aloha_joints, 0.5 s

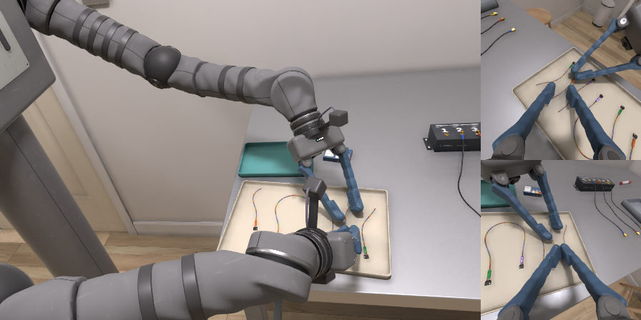R joints 48 29 -45 60 -105 59 -96, 730 -155 25, 43 67 -60, 90 -29 32, 0. L joints 52 -2 -39 47 -141 64 -57, 732 -91 23, 35 -62 -70, -87 -50 0, 25. Camera 663 -581 548, -18 77 -61, 98 10 -15
[0.916, -0.032, -0.681, 0.816, -2.469, 1.119, -0.994, 0.20, 0.831, 0.504, -0.785, 1.051, -1.840, 1.033, -1.676, 0.00]

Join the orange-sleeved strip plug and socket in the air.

[0.915, -0.033, -0.680, 0.814, -2.468, 1.118, -0.995, 0.00, 0.829, 0.507, -0.786, 1.055, -1.842, 1.033, -1.673, 0.00]
